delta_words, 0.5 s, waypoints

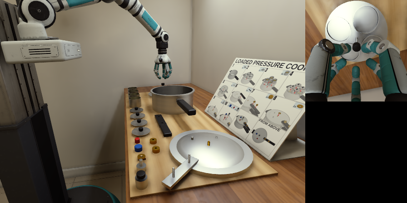R 63 190 1189, 0 100 0, -44 0 90, 43, tips 0 -30 146, 28 -9 147, 18 24 147, -18 24 147, -28 -9 147. Base. Camera 328, -1 30 96, 100 4 0

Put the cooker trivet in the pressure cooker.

R down 43 near 3 tipaway 0 close 17t500510500i491503500m495493500r505493500l509503500
